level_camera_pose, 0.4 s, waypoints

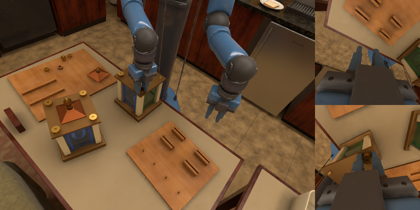R 10 571 542, 0 100 0, -83 0 -55, 23. L 277 545 416, 0 100 0, -93 0 37, 28. Base. Camera 765, 10 77 63, 99 -13 0
R502643385500600500417500445023 L569636354500600500407500537028 B500500500

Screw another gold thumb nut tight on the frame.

R502643386500600501405499530015
